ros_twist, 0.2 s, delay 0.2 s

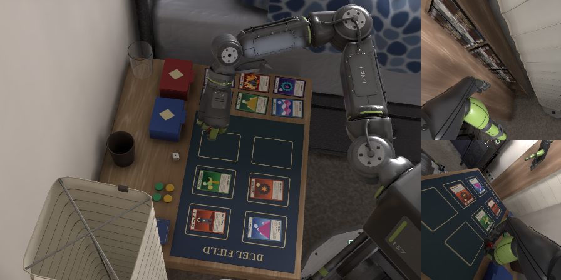R 214 -558 746, 12 -17 -98, 61 79 -6, 5, tips 16 35 123, 24 51 125, 6 59 125, -11 42 56, -22 42 51. L 584 -74 876, 0 0 -100, -100 0 0, 96, tips 15 12 123, 21 -106 124, 4 -106 125, -13 -107 122, -28 -104 102. Camera 696 18 1997, -32 -38 -87, -80 60 2

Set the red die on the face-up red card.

right_twist: {linear: {x: -0.034, y: 0.220, z: -0.016}, angular: {x: 0.02, y: 0.02, z: 0.43}}
right_gripper: {position: 0.000}
right_thumb: {thumb_x: -0.006, thumb_y: 0.003, thumb_z: 0.003}
right_index: {index_x: -0.002, index_y: 0.005, index_z: -0.002}
right_middle: {middle_x: 0.000, middle_y: 0.000, middle_z: 0.000}
right_ring: {ring_x: 0.000, ring_y: 0.006, ring_z: 0.000}
right_little: {little_x: 0.000, little_y: 0.000, little_z: 0.000}
left_twist: {linear: {x: 0.000, y: 0.000, z: 0.000}, angular: {x: 0.00, y: 0.00, z: 0.00}}
left_gripper: {position: 0.096}
left_thumb: {thumb_x: 0.000, thumb_y: 0.000, thumb_z: 0.000}
left_index: {index_x: 0.000, index_y: 0.000, index_z: 0.000}
left_middle: {middle_x: 0.000, middle_y: 0.000, middle_z: 0.000}
left_ring: {ring_x: 0.000, ring_y: 0.000, ring_z: 0.000}
left_little: {little_x: 0.000, little_y: 0.000, little_z: 0.000}
